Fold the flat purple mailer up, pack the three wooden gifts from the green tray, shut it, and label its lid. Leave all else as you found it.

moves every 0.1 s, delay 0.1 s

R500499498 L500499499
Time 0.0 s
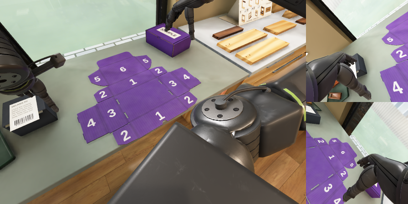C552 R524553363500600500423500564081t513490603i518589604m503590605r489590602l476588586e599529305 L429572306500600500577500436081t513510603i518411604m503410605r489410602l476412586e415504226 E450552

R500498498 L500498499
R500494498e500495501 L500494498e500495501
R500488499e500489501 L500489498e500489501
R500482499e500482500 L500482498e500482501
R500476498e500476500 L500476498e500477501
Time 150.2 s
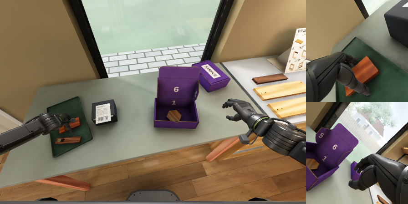C552 R580616326490588546482453586031t513518605i517561605m504561605r490561602l477563591e630569226 L390662335500600500547500412075t513504605i518416606m503417605r489416602l476416588e380579252 E500552

Lt500496500i500504500m500505500r500505500l500504502
hold
Lt500496500i500504500m500505500r500505500l500504502
Lt500497500i500503500m500505500r500505500l501504502
Lt500496500i500503500m500505500r500505500l501504502
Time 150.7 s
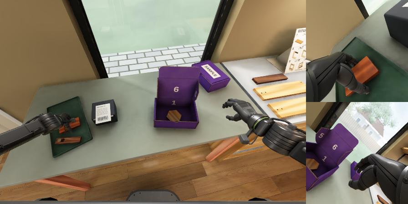C552 R580616326490588546482453586031t513518605i517561605m504561605r490561602l477563591e630569226 L390662335500600500547500412068t513501605i518420606m503421605r489420602l476420590e380579252 E500552

Li500503500m500505500r500505500l500504501
Lt500497500i500503500m500505500r500505500l500504501
Lt500497500i500503500m500505500r500505500l500505500
Lt500497500i500503500m500505500r500505500l500502500
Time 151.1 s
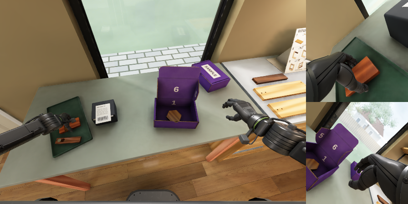C552 R580616326490588546482453586031t513518605i517561605m504561605r490561602l477563591e630569226 L390662335500600500547500412059t513497605i518424606m503427605r489427602l477427592e380579252 E500552

Lt500501500i500503500m500501500r500505500l499500499
Li500503500r500505500l499498498
Li500503500m500499500r500505500
Lt500501500i500503500r500505500
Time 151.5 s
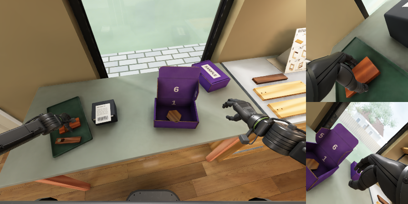C552 R580616326490588546482453586031t513518605i517561605m504561605r490561602l477563591e630569226 L390662335500600500547500412057t513497605i518428606m503429605r489433602l477431593e380579252 E500552

Li500504500r500505500l500502499
Lt500501500r500499500l500505500
Li500504500r500499500l500506500
Li500500499l500501500
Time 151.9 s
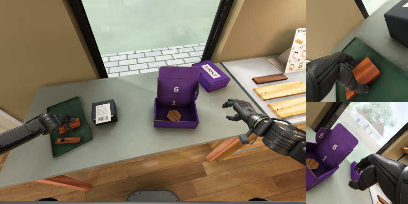C552 R580616326490588546482453586031t513518605i517561605m504561605r490561602l477563591e630569226 L390662335500600500547500412057t513500605i518431606m503428605r489437602l477432591e380579252 E500552

Lt500487500i500505499m500503499r500501500
Lt501475499i500511499m500507499r500502500
Lt501468497i500516498m500508499r500503499
Li499517497r500504499
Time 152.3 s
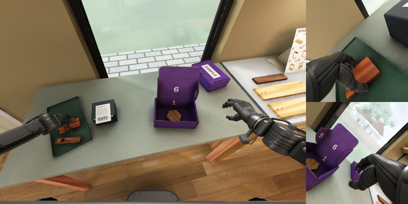C552 R580616326490588546482453586031t513518605i517561605m504561605r490561602l477563591e630569226 L390662335500600500547500412052t513496605i518431605m503431605r489435602l477433591e380579252 E500552

Lt501470495i499520496m500508498r500505499l500502500
hold
Li500519497m500508499r501505499
hold
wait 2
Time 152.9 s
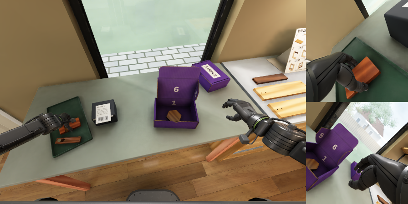C552 R580616326490588546482453586031t513518605i517561605m504561605r490561602l477563591e630569226 L390662335500600500547500412052t514496605i518432605m503431605r490435602l477435591e380579252 E500552

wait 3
L500486499
L502470499500501500500
L507447499500502500500
L515432499500505500500
L533430498500510500500t499470496
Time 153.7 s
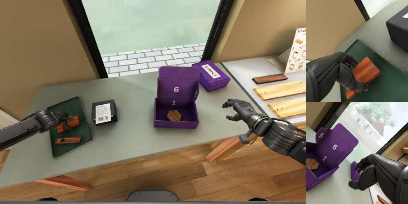C552 R580616326490588546482453586031t513518605i517561605m504561605r490561602l477563591e630569226 L390655335500600500546500411052t514496605i518432605m503431605r490435602l477435591e378575251 E500552

L551440497500516500500
L569459496500521500500
L580477496500525500500
L587490496500527499500t503471496m501509498r500500501
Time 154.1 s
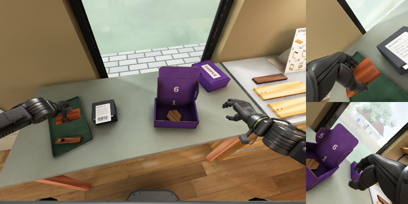C552 R580616326490588546482453586031t513518605i517561605m504561605r490561602l477563591e630569226 L403636335500600500534500406052t511495605i518431605m503431605r490440601l477435591e376568249 E500552

L590495496500528499500e514526527
L591498496500528499500
L591498496500528500500t503470496m500509498r499498500
L591499495500528500500
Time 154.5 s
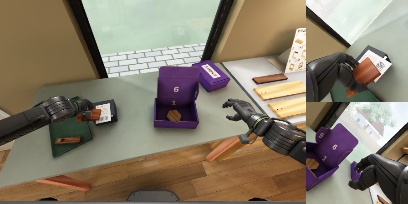C552 R580616326490588546482453586031t513518605i517561605m504561605r490561602l477563591e630569226 L431633334500600500505500400052t511495605i518432605m504431605r490439602l477435591e380575256 E500552

L591499495500528499500
L591499495500528499500t504470496r500501500
L590498496500527499500e544528544
L590498496500526499500e550524546
